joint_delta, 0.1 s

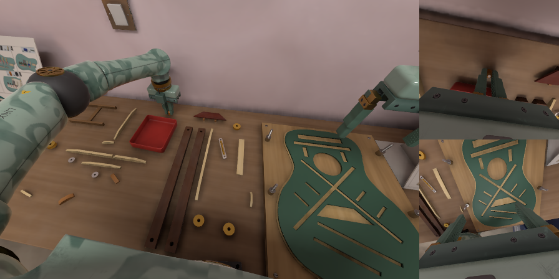R joints 116 61 -88 120 -117 126 -163, 393 -265 1120, 0 0 -100, 0 -100 0, 110. L joints 89 25 -99 46 119 -90 45, 630 273 883, 1 0 -100, -5 -100 0, 11. Torso joints 329. Base. Head 10 52. Camera 144 13 1358, 61 11 -79, 17 -98 0

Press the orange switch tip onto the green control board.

L536530506551521456536489 B500500500 E500500
